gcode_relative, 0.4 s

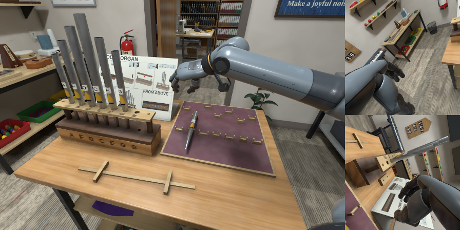R 633 -319 217, 53 -14 -84, 52 83 19, 29, tips 17 24 123, 26 69 125, 6 70 125, -13 40 66. L 458 442 288, 1 0 -100, -95 -31 -1, 68, tips 17 -4 124, 27 -89 125, 6 -89 125, -13 -40 66. Base. Head -25 33. Camera 130 -38 473, 76 -36 -54, -43 -90 0

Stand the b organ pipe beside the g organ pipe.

T1 G91 G1 X8.4 Y-57.4 Z-65.5 A12.3 B12.0 C0.9 S29.9
T2 G91 G1 X0.0 Y0.0 Z0.0 A0.0 B0.0 C0.0 S67.9
